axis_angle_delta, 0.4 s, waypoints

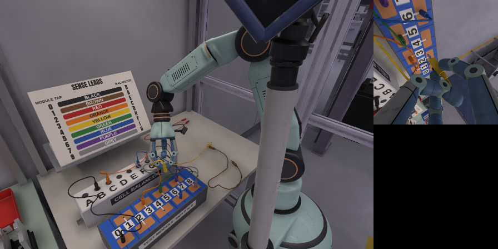R 254 269 242, -47 32 -82, -62 55 57, 21, tips 0 29 102, 13 6 146, -11 5 145. Base. Camera -166 573 742, 61 -58 -54, -68 -73 3

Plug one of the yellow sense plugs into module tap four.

position: -4.1 4.5 -7.1; rotation: 0.25 0.07 0.97 25.4; gripper: 0.5; index: -0.8 -0.1 -0.3; middle: 0.9 0.0 -0.4
base: 0.0 0.0 0.0
